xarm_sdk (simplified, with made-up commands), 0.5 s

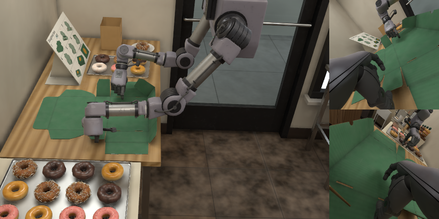R 490 -140 862, 0 0 -100, 13 99 0, 35, tips 15 12 113, 24 81 114, 5 43 75, -11 40 66, -27 38 59. L 577 218 887, 7 -28 -96, -21 93 -29, 35, tips 16 -12 113, 24 -81 114, 5 -44 75, -11 -40 66, -27 -38 60. Base. Camera 343 1507 1922, -4 -82 -57, -100 1 5
right.set_servo_cartesian([489.7, -140.2, 861.6, 180.0, -0.2, 172.5])
right.set_gripper_position(311)
right.move_thumb(15.1, 11.9, 112.5)
right.move_index(23.9, 80.9, 114.3)
right.move_middle(5.0, 43.2, 74.7)
right.move_ring(-11.3, 40.1, 66.0)
right.move_little(-27.0, 37.6, 59.4)
left.set_servo_cartesian([576.9, 218.5, 887.2, -163.0, 0.2, -167.5])
left.set_gripper_position(311)
left.move_thumb(15.6, -12.2, 112.5)
left.move_index(23.9, -81.0, 114.2)
left.move_middle(5.0, -43.8, 74.7)
left.move_ring(-11.3, -40.0, 66.3)
left.move_little(-27.0, -37.5, 59.5)
base.move(0.0, 0.0, 0.0)

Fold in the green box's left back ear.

right.set_servo_cartesian([489.9, -141.6, 837.7, 180.0, -0.2, 172.4])
right.set_gripper_position(310)
right.move_thumb(15.0, 11.9, 112.5)
right.move_index(23.8, 81.0, 114.4)
right.move_middle(5.0, 43.2, 74.8)
right.move_little(-27.0, 37.5, 59.5)
left.set_servo_cartesian([578.3, 201.1, 855.7, -163.2, 0.0, -167.5])
left.set_gripper_position(314)
left.move_thumb(15.5, -11.4, 112.9)
left.move_index(23.9, -80.7, 114.6)
left.move_middle(5.0, -43.8, 74.8)
left.move_ring(-11.3, -40.1, 66.7)
left.move_little(-27.0, -37.5, 60.4)
base.move(0.1, 0.0, 0.0)
